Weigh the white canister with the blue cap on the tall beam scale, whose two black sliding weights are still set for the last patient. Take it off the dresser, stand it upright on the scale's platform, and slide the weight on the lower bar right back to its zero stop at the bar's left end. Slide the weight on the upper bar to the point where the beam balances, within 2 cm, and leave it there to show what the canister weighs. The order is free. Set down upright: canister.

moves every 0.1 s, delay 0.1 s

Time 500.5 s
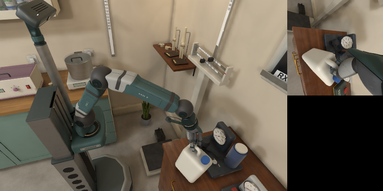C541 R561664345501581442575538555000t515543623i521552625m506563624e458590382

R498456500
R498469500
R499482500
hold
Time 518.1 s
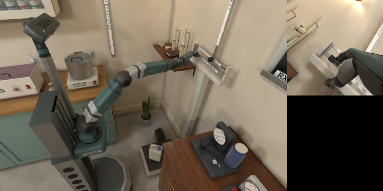C541 R594637512566562542552421534058t516510624i521583625m504584625e472624429

hold
hold
R499500503i502502500
R498500502i502503500
R496500497499500500500
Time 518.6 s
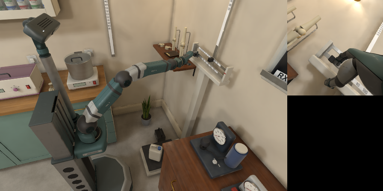C541 R594637513566561544552421533058t516510624i520582625m504584625e472624430

R491499490i503503500
R484498481499501500500
R481495473499502500500i501500500
R491491462499504500500i499499500
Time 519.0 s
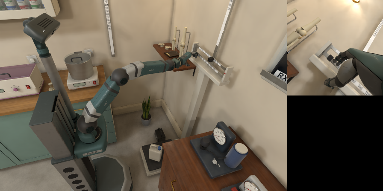C541 R589636508566561543552421533059t516510624i523585625m504584625e468619427

R505488453500506500500
R514487449500507500500
R515486448500508500500i499499500
R514486450500508500500
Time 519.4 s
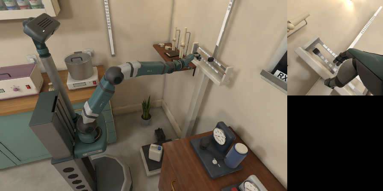C541 R591631488570561536554421528059t516510624i522584625m504584625e463611418

R515488453499507500500
R517490464499506500500
R518493476500504500500
R520497490
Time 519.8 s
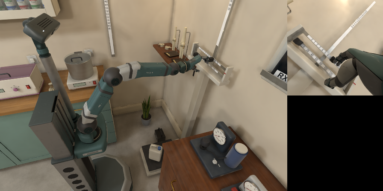C541 R597626471573561529557421523058t516510624i521583625m504584625e462609413

R521499499500501500500
R516500507
R509499511500499500500
R501498515500498500500
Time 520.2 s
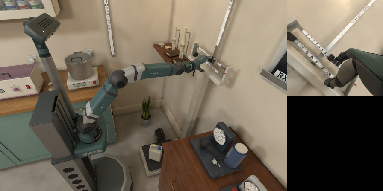C541 R605626471573562529557421523058t516510624i521583625m504584625e468614414

R496499519500497500500
R493499524500496500500
R492499528500496500500
R491498531500495500500
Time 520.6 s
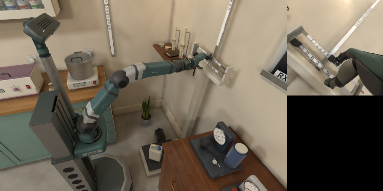C541 R603625480572562532557421525058t516510624i521583625m504584625e470616417

R491498531500496500500i501501500
R492498527500496499500
R493498522500497499500
R495498516500498500500
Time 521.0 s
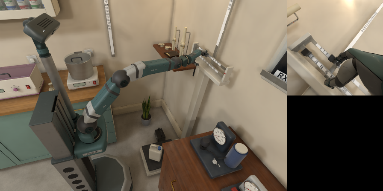C541 R600625492570562536555421528059t516510624i521584625m504584625e470618421

R496497512500498500500
R497498510
R497498509500499500500
R498499506
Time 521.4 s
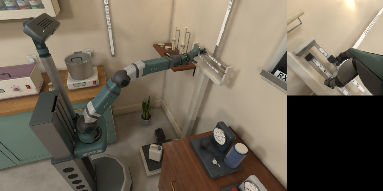C541 R598624497569562538554421530059t516510624i522584625m504584625e471619423

hold
Ri499499500
R500500500500500500500
hold
R499499502
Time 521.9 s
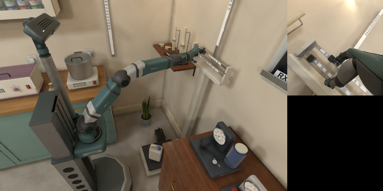C541 R598623498569562538554421530058t516510624i521583625m504584625e471620423

R498499505500499500500
R498498506i501500500
R498498506
hold
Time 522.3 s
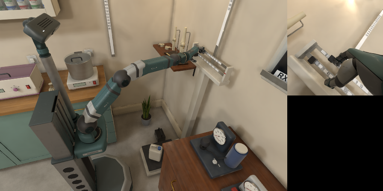C541 R597623500569562539554421530058t516510624i521583625m504584625e471620424

hold
hold
R496500497
R491500493
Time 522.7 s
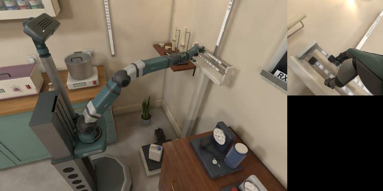C541 R597623500568562539554421530058t516510624i521583625m504584625e471620424

R482499491
R474499491500499500500
R465500490
R460500489500499500500
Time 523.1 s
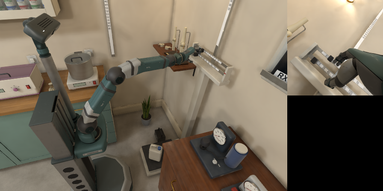C541 R588623497569561539553421531058t516510624i521583625m504584625e464613421

R463500489500499500500
R469500491500499501500
R478500494499499501500
R485500496
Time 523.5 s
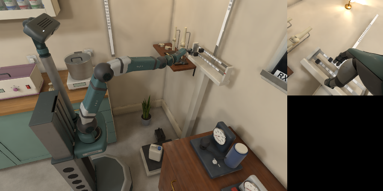C541 R574623492568561541552421531058t516510624i521583625m504584625e451604414

R492500498
hold
hold
hold
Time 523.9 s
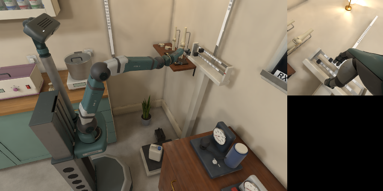C541 R571623491568562541552421532058t516510624i521583625m504584625e448602412

hold
hold
hold
hold
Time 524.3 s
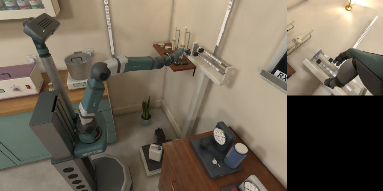C541 R571623491567562541553421532058t516510624i521583625m504584625e448602412

hold
hold
hold
hold
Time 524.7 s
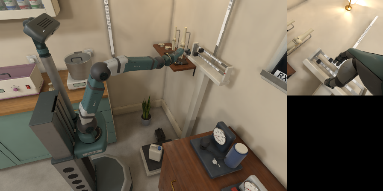C541 R571623491567562541553421532058t516510624i521583625m504584625e448602412

done
